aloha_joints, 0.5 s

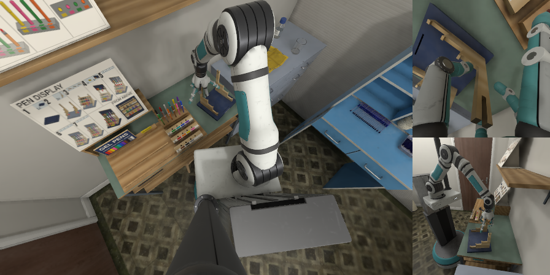R joints -15 38 100 0 42 -11, 593 145 982, 1 0 -100, 90 45 1, 51, tips 0 -36 146, 108 -35 134, 20 27 146, -18 25 146, -108 -35 133. Torso joints 786. Base. Camera -2 182 1706, 36 -4 -93, -11 -99 0
[-0.265, 0.659, 1.744, -0.005, 0.727, -0.193, 0.32, 0.000, -0.036, 0.146, 0.108, -0.035, 0.134, 0.020, 0.027, 0.146, -0.018, 0.025, 0.146, -0.108, -0.035, 0.133, 0.786, 0.000, 0.000, 0.000]

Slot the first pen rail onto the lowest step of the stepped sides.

[-0.265, 0.621, 1.747, -0.005, 0.763, -0.193, 0.33, 0.000, -0.034, 0.146, 0.112, -0.036, 0.129, 0.020, 0.027, 0.146, -0.019, 0.027, 0.146, -0.113, -0.037, 0.130, 0.786, 0.000, 0.000, 0.000]
